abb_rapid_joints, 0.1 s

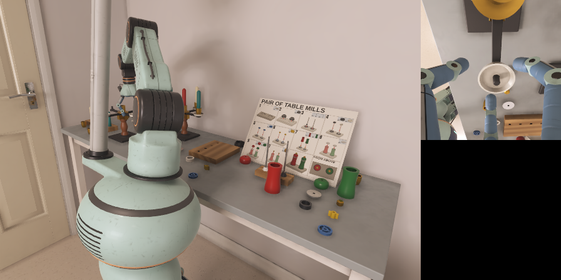R joints -64 46 64 -10 66 98, 277 564 161, 2 -2 -100, 86 -51 3, 68, tips 0 -42 146, 36 21 147, -37 21 147. Torso joints 266. Base. Camera -473 -534 475, 74 58 -33, 62 -78 3
MoveAbsJ [-63.6,46.3,64.4,-9.8,66.2,98.0], vmax, fine, tool0;
g_MoveTo 68.1;
Set_thumb [0.0,-41.7,146.0];
Set_index [36.5,21.0,146.7];
Set_middle [-36.5,21.2,146.5];
Set_torso [266.0];
Set_base [0.0,0.0,0.0];

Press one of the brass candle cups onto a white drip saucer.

MoveAbsJ [-63.5,44.5,64.1,-9.6,68.2,97.5], vmax, fine, tool0;
g_MoveTo 67.9;
Set_thumb [0.0,-41.5,145.9];
Set_index [35.9,20.7,146.7];
Set_middle [-36.8,21.6,146.5];
Set_base [-0.1,0.1,0.0];
